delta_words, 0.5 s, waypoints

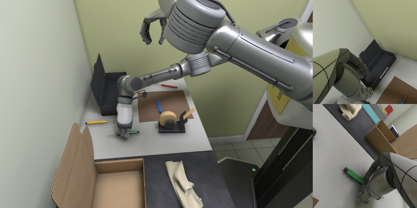R -137 659 562, -21 98 -2, 10 0 -99, 1, tips 18 39 122, 19 65 123, 7 47 75, -11 44 66. L -2 304 786, 0 100 0, 96 0 -27, 32, tips 15 -27 134, 25 -75 135, 6 -75 135, -11 -75 131. Base. Camera 1464, 1 65 76, 100 -1 0

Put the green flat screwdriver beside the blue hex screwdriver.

R right 18 up 40 away 21 tipnear 1 cw 9 close 1t501506498i500495498m500500496r500501497 L left 1 tipaway 0t500501500i500500500m500500500r500500500 B500500500
